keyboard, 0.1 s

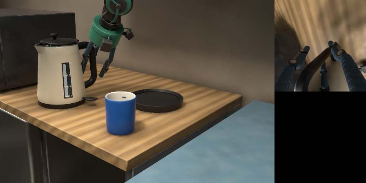R -156 253 1066, -35 82 46, 86 48 -19, 64. Camera 347, 0 30 95, 100 -1 0

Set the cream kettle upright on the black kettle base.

> x40
